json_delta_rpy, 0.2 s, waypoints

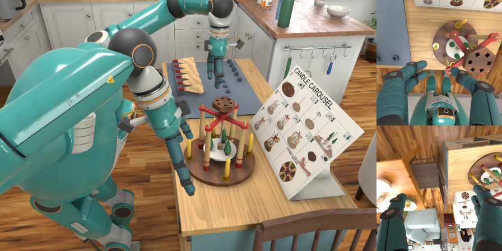R 334 -387 339, 34 0 -94, 0 100 0, 126, tips 0 -75 146, 12 74 147, -12 74 147. L 463 51 281, 0 -1 -100, 5 -100 1, 46, tips 0 31 146, 12 -32 147, -12 -31 147. Base. Camera 304 -802 728, 7 80 -60, 100 -8 1

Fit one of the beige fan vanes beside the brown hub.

{"right": {"position": {"x": -0.6, "y": -0.4, "z": -0.2}, "rotation": {"roll": 0.0, "pitch": 0.1, "yaw": -0.5}, "index": {"index_x": 0.0, "index_y": -0.1, "index_z": 0.0}}, "left": {"position": {"x": -5.4, "y": 60.6, "z": -10.0}, "rotation": {"roll": 0.1, "pitch": -0.3, "yaw": 0.2}, "grip": 0.22, "thumb": {"thumb_x": 0.0, "thumb_y": -7.6, "thumb_z": -0.5}, "index": {"index_x": 0.0, "index_y": 8.2, "index_z": -0.5}, "middle": {"middle_x": 0.0, "middle_y": 8.1, "middle_z": -0.5}}, "base": {"forward": 0.1, "left": -0.4, "turn_left": 0.1}}
